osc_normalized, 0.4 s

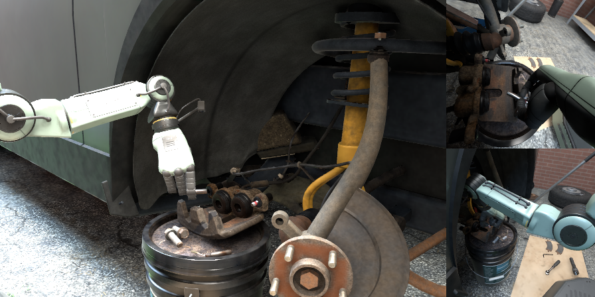R 644 -197 453, 30 6 -95, -53 -82 -22, 0, tips 22 46 128, 24 70 131, 8 54 76, -13 52 67. Camera -7 -1012 833, 66 71 -25, 73 -68 1

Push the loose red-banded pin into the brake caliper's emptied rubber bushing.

[0.111, 0.148, -0.023, 0.002, -0.033, 0.435, 1.00, 0.000, 0.000, 0.000, 0.000, 0.000, 0.000, 0.000, 0.000, 0.000, 0.000, 0.000, 0.000]
